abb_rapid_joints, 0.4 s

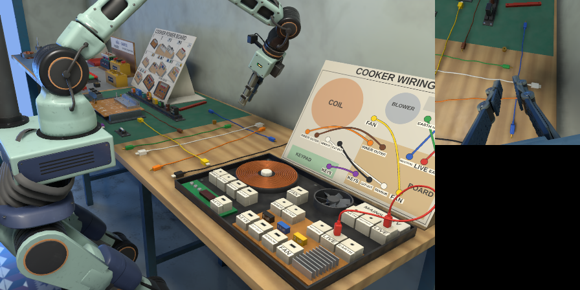R joints 4 44 -18 79 44 78 31, 583 -4 927, -4 54 -84, 93 34 17, 25. Torso joints 304. Base. Camera -195 -942 1257, 53 76 -38, 82 -58 0
MoveAbsJ [3.7,44.2,-18.4,79.0,43.7,78.2,31.4], vmax, fine, tool0;
g_MoveTo 24.9;
Set_torso [303.8];
Set_base [0.0,0.0,0.0];

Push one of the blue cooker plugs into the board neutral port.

MoveAbsJ [-0.6,46.3,-14.1,79.3,51.9,75.6,44.5], vmax, fine, tool0;
Set_base [-0.1,0.2,0.0];
